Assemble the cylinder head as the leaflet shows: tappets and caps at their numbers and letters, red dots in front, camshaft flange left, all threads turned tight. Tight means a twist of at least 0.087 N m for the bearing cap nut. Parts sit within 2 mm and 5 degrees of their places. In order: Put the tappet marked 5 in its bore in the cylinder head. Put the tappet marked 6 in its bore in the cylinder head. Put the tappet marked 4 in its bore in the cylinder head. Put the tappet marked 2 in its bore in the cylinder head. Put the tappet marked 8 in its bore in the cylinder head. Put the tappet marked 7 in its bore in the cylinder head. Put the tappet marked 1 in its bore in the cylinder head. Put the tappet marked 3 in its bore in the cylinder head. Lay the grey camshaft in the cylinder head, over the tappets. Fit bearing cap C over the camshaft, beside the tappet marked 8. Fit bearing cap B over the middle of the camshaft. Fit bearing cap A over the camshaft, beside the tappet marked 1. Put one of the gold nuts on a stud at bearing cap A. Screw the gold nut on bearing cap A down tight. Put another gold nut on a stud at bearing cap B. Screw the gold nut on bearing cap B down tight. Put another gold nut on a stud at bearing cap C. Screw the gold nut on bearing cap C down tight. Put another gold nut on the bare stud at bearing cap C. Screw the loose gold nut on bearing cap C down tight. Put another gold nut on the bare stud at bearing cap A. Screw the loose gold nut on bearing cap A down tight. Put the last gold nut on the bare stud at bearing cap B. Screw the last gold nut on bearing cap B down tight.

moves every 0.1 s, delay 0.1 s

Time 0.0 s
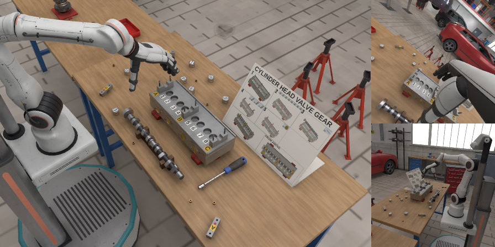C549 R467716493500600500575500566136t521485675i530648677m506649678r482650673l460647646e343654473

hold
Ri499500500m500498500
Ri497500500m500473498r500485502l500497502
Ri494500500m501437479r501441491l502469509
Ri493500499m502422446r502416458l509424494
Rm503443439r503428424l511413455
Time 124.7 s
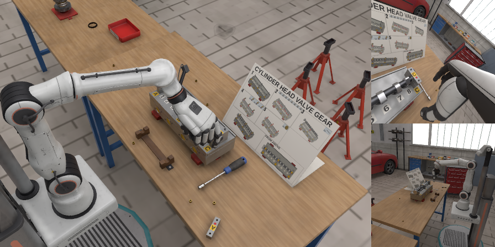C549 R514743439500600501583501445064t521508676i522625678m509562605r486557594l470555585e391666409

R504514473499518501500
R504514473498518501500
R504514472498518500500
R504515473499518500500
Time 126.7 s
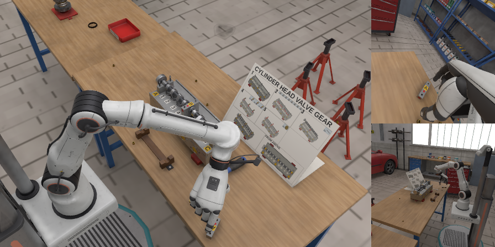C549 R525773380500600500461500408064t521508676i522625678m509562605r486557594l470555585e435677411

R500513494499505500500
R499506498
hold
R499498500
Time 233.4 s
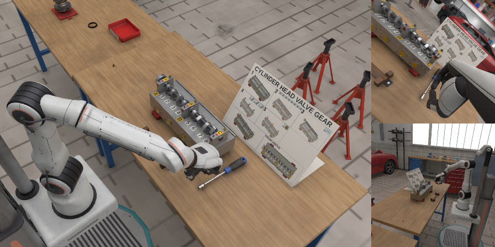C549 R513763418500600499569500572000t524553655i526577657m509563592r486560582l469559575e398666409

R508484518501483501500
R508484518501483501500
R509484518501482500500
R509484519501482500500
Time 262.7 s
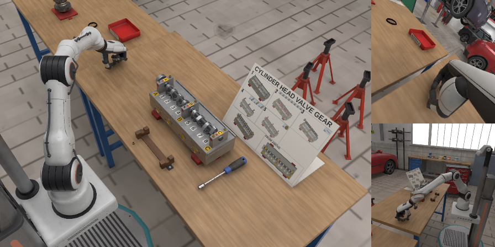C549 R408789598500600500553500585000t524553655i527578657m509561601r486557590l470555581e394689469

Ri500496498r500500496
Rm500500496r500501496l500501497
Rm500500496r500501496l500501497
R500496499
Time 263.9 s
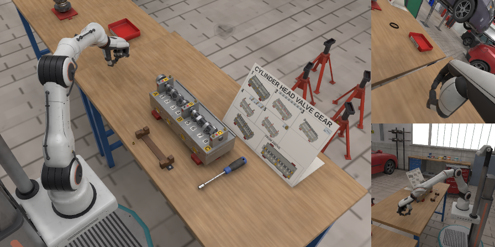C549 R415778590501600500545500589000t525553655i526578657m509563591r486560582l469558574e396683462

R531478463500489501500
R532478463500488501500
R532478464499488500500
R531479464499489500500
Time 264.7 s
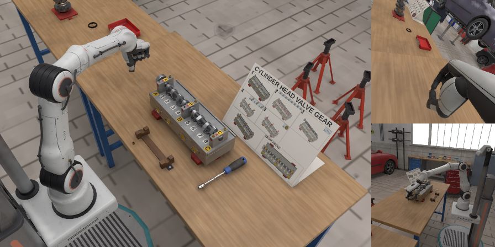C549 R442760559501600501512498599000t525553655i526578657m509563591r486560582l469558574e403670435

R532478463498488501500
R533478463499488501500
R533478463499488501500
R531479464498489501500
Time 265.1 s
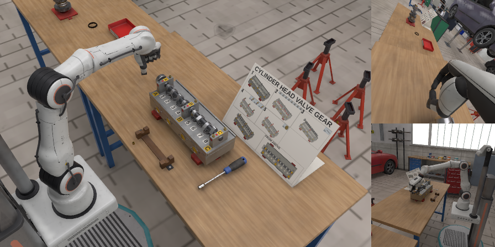C549 R456751544500600501494499600000t525553655i526578657m509563591r486560582l469558574e404669428

R532479464498489500500
R531484465499489500500
R527491468499490501500
R518503479498493501500
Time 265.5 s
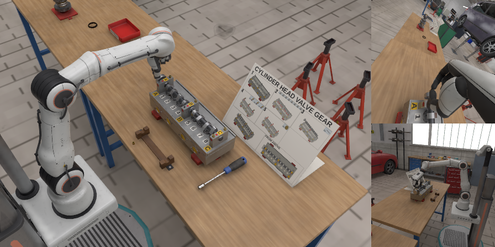C549 R470743529501600502477498597000t525553655i526578657m509563591r486560582l469558574e407669425

R510512489
R504510495498499501500
hold
hold
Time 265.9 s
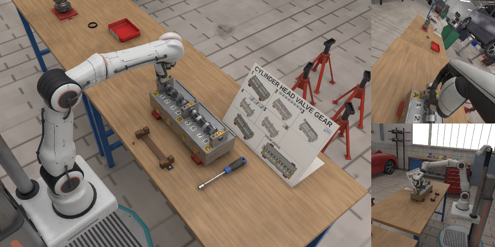C549 R474746524500600501473499596000t525553655i526578657m509563591r486560582l469558574e411670426

R499500499
hold
R499502499
R498504500
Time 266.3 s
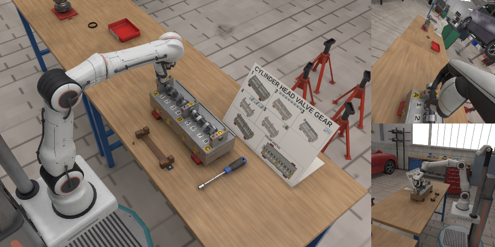C549 R474747524500600500473500596000t525553655i526578657m509563591r486560582l469558574e411670426

R499504500
R500502499
hold
R499500499
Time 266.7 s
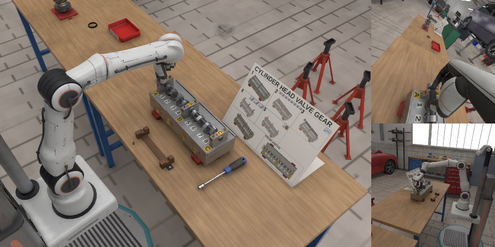C549 R474748525500600500473500596000t525553655i526578657m509563591r486560582l469558574e411670426

hold
hold
hold
hold
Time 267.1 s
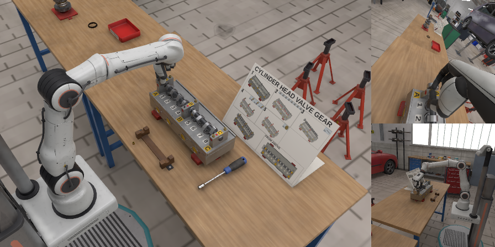C549 R474748525500600500473500596000t524553655i526578657m509563591r486560582l469558574e411670426

hold
R498499499
hold
hold
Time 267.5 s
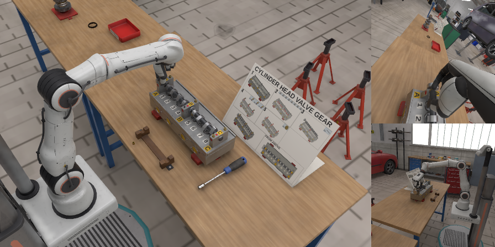C549 R473748525500600500473500596000t524553655i526578657m509563591r486560582l469558574e411670426

Rt501503499i501497498
Rt500501500i500499500
Rt500499500i500501500
Rt500499500i500502500
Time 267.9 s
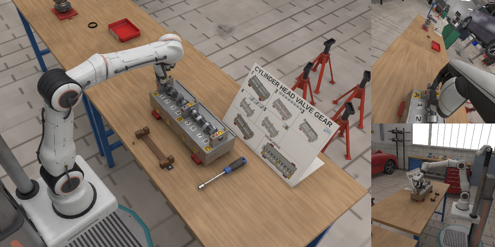C549 R473748525500600500473500596000t524553655i526578657m509563591r486560582l469558574e411670426

Rt500498500i500503500
Rt500497500i499504500m500500501r500500501l500500501
Rt500494500i499507500m500499505r500498504l501498503
Rt500496500m500499508r500497505l501497504
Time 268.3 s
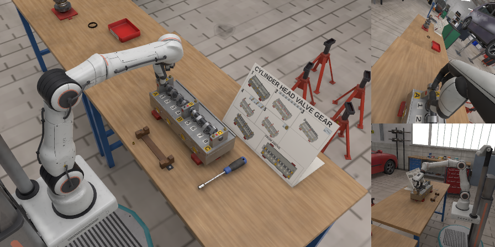C549 R473748525500600500473500596001t524550655i526581657m509563592r486560582l469558575e411670426

Rt501498500m500499508r500499504l501497505
Rm499501505r500500503l501498504
R501500499t500503500i500497500m499500507r500499507l500500506
R507504500t500505499i500497499m500500505r500499506
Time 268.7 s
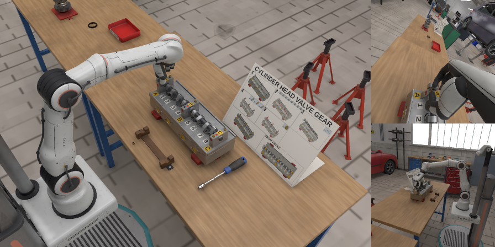C549 R473748525500600500473500596006t524547655i525586657m509562600r486558588l470554580e411670426

R513507501t500502500i500497500r500499505
R510505500t501503499i501497499r500500501
Rt500499500i500499500r500500501
hold
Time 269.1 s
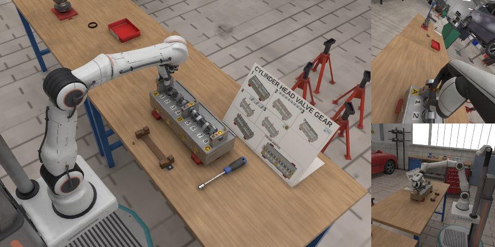C549 R477751525499600500473500596000t525551654i526583657m509562605r486557594l469555584e414671428

hold
R498500505
R493501510
R479501503
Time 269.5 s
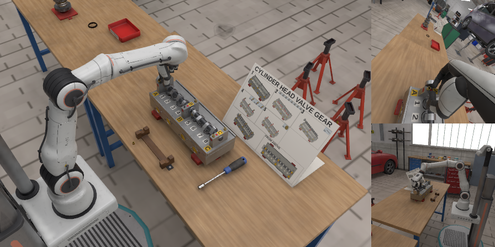C549 R477751527500600500473500596001t524550654i525583657m509562605r486557594l469555584e414671429

R469499492
R476498483
R496497482t506507498
R520498491t501502500
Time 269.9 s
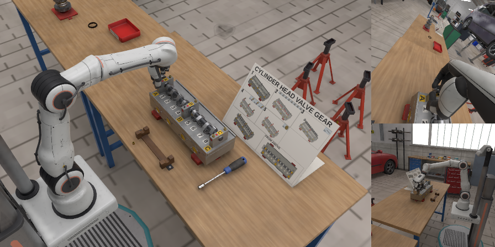C549 R468751523500600500473500596002t524549655i525583657m509562605r486557594l470555584e408669424

R532500504
R521501515
R505501517
R480500507t500499500
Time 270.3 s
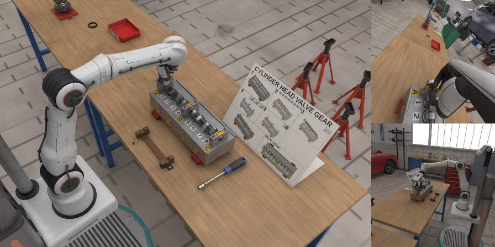C549 R477751526499600500473500596001t525550655i525584657m509562605r486557594l470555584e413671428

R468499493
R475498483t504502499
R495497483t504507497
R520498492t501502499
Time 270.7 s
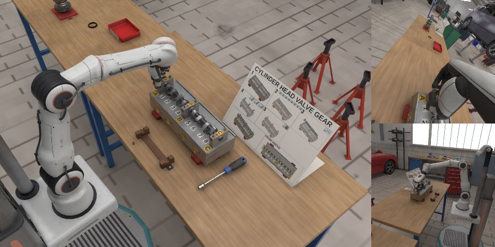C549 R468751523500600500473500596002t524549655i525583657m509562605r486557594l470555584e408669424

R531500504
R520501514
R503501516
R480500507
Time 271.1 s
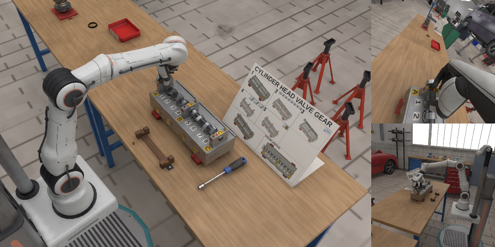C549 R477751526499600500473500596001t525550654i525584657m509562605r486557594l470555584e414671428

R467499494
R475498483
R493498482t506506499
R519499491t501501500
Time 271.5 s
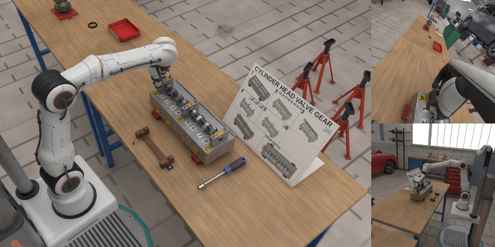C549 R468751523500600500473500596002t525549655i525583657m509562605r486557594l470555584e408669424

R531500504
R521501515t499500500
R506501517
R480501507
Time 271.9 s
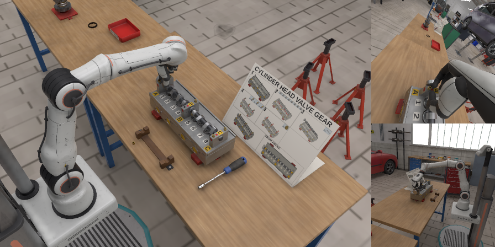C549 R477751526499600500473500596001t525550655i525584657m509562605r486557594l470555584e413671428

R468498493
R475498484i500501500
R495498483t504507498
R520499491t501501499
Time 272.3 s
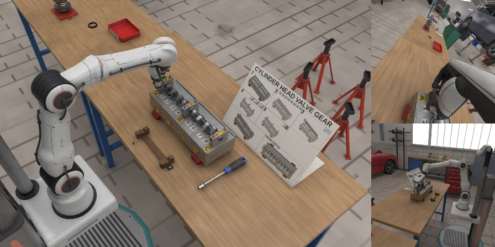C549 R468751523500600500473500596002t524549655i526583657m509562605r486557594l470555584e408669424

R531499504
R520500515t500499500
R502501517i500498499
R479500507i500499500
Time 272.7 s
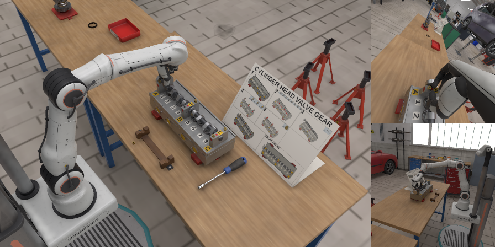C549 R477751526499600500473500596002t525550654i526584657m509562605r486557594l470555584e414671428

R468499493
R475498483
R491499481t509506499
R519499492t502502500
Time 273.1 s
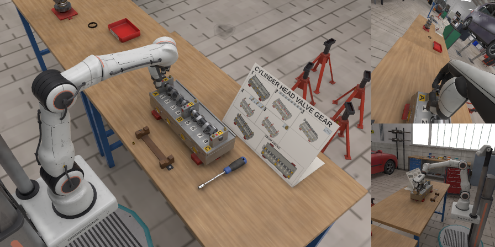C549 R468751523500600500473500596003t524549655i526584657m509562605r486557594l470555584e408669424

R532500504t500501500
R520501515
R501501517t499500500
R479499507
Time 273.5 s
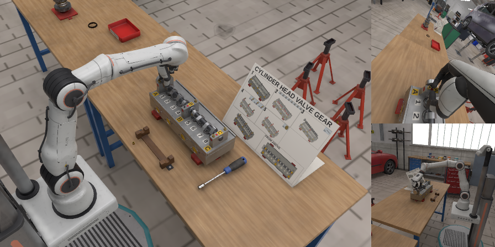C549 R477751526499600500473500596001t525550655i526584657m509562605r486557594l470555584e414671428

R468499493
R475499483t506501500
R491499481t510505499
R518498491
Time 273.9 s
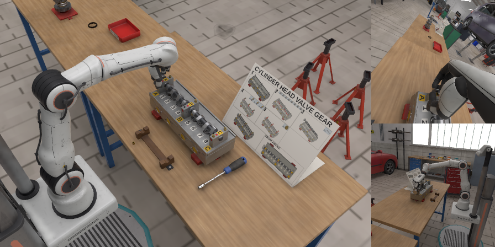C549 R468751523500600500473500596002t524549655i526584657m509562605r486557594l470555584e408669424

R531499504t500501500
R521501515
R504501517
R479500507
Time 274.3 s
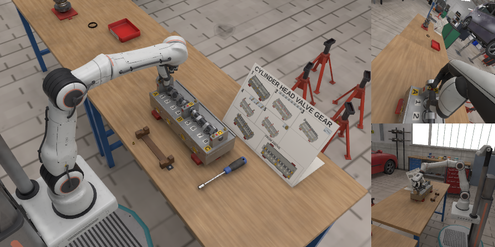C549 R477751526499600500473500596001t525550655i526584657m509562605r486557594l470555584e414671428

R467499493
R476498483t505501499
R493499482t507506498
R519499492t501501499
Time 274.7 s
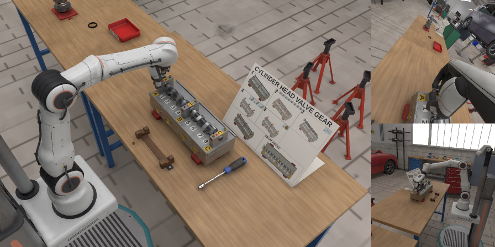C549 R468751523500600500473500596002t524549655i526584657m509562605r486557594l470555584e408669424

R530499504
R521500515
R504501517
R479501507
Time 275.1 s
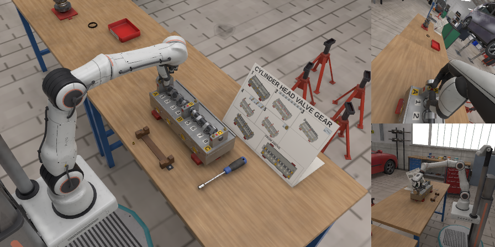C549 R477751526499600500473500596002t525550654i526584657m509562605r486557594l470555584e413671428

R467499493
R475498483
R491498481t510505499
R518499492t502502500
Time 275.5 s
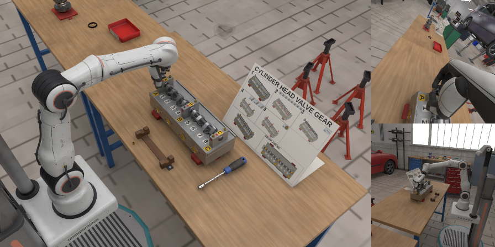C549 R468751523500600500473500596003t524549655i526584657m509562605r486557594l470555584e408669424

R531500504
R522501508t499500500
R507501506
hold
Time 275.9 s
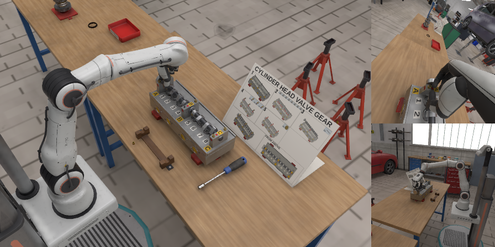C549 R477751524499600500473500596002t525550655i526584657m509562605r486557594l470555584e413671428

hold
R499499499
hold
R499499501
R498499506
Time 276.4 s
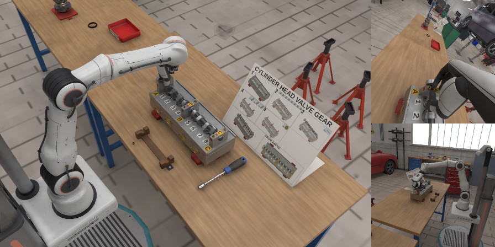C549 R477751525500600500473500596002t525550655i526584657m509562605r486557594l470555584e414671428

R494500510
R480500502
R469499492
R475499485
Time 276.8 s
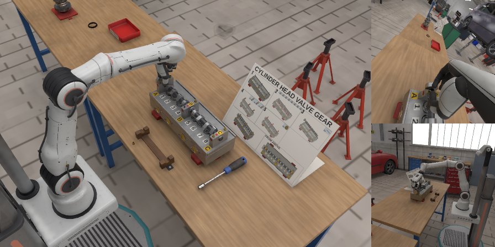C549 R474751528500600500473500596002t519549654i526583657m509562605r486557594l470555584e412670428

R489500484500500501500t511504499
R517500495t505503499
R531499506t501501500
R521500512t501500500
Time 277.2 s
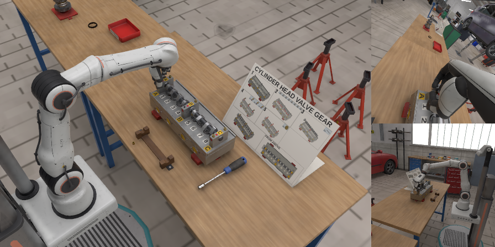C549 R471751523501600501472500596001t524550654i526584657m509562605r486557594l470555584e409669425

R501500513
R479500504
R468499492
R475500485
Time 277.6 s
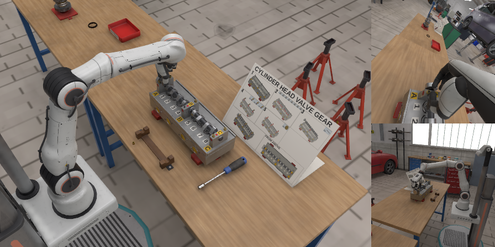C549 R474751528500600500472500596003t519549654i526584657m509562605r486557594l470555584e412670428

R488500484t511502500
R514500495t508504499
R530500505t502501500
R522501512t501500500
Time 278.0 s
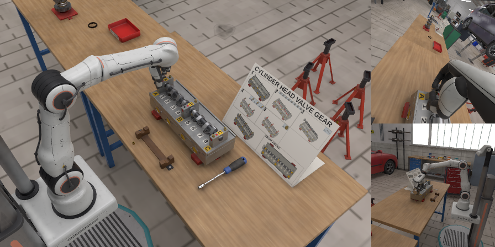C549 R471751523501600501472500596001t524550654i526584657m509562605r486557594l470555584e409669425

R502500513
R479499503
R468499492
R474499485
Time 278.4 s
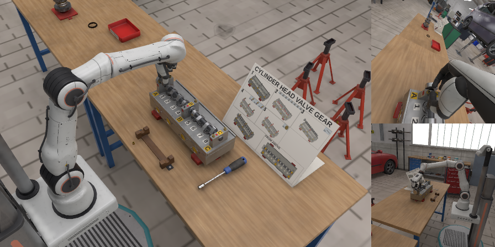C549 R474751528500600500472500596002t519550654i526583657m509562605r486557594l470555584e412670428

R488499483t514500501
R508500492t518502500
R529500505t504501500
R523501512t500501500
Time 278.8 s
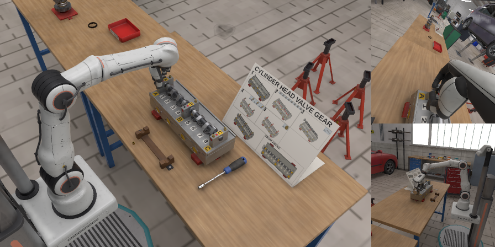C549 R471750523501600501472500596002t525550655i526584657m509562605r486557594l470555584e409669425

R502500513t498500500
R479499504
R468499492
R474500485
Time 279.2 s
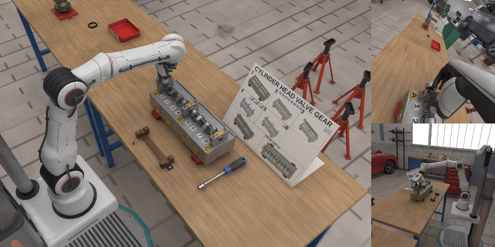C549 R474751528500600500472500596003t520549655i526583657m509562605r486557594l470555584e412671428

R488500484t510503500
R516499495t505503499
R531499506t502501500
R521501512t501500500
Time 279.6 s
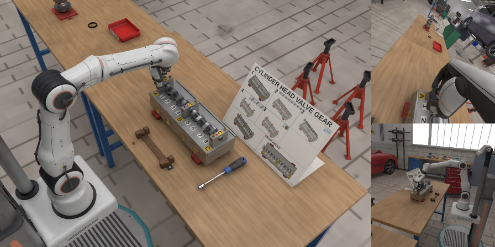C549 R471751523501600501472500596001t523550655i526584657m509562605r486557594l470555584e409669425

R501501512
R479499504t499500500
R467499493
R475499485t506500500
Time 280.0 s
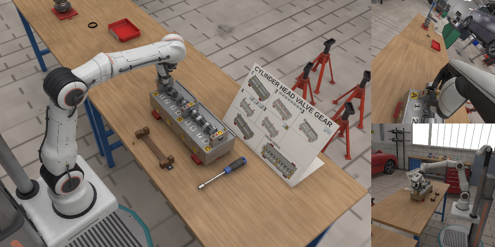C549 R474751528500600500472500596002t519550655i526583656m509562605r486557594l470555584e412671428

R489499483
R510500493t516503499
R529500505t503501499
R523501506t500501500
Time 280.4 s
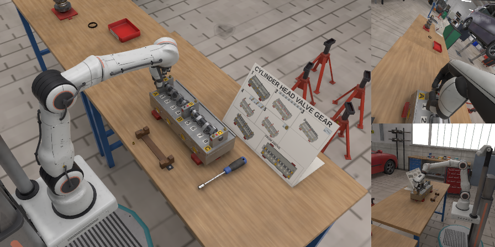C549 R471750523501600501472500596002t525549655i526584657m509562605r486557594l470555584e409669425

R508500501t498500500
hold
hold
R497499506
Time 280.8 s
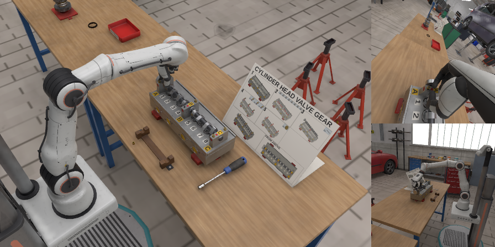C549 R477751525500600500473500596002t525550654i526584657m509562605r486557594l470555584e414671428

R493499510
R479499503
R469499492
R474499485
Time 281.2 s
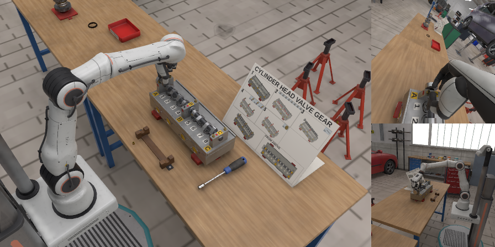C549 R474751528501600500473500596003t519549655i526583657m509562605r486557594l470555584e412670428

R490499485t510506499
R518499495t503503499
R531500505t501501500
R521501512
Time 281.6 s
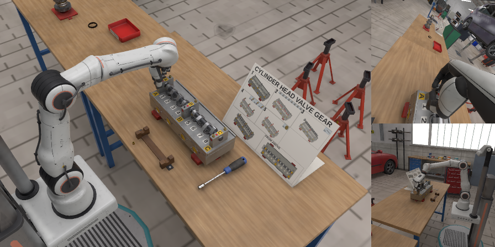C549 R471750523501600501473500596001t524550655i526584657m509562605r486557594l470555584e409669425

R502501513
R479499504
R468498492
R474499485t505501500
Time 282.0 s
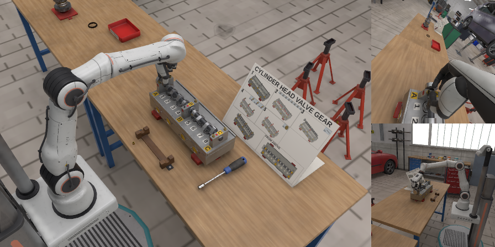C549 R474751528500600500472500596002t520549655i526583657m509562605r486557594l470555584e412670428

R488500484
R511500493t514503499
R530500505t503501500
R522501512t499500500
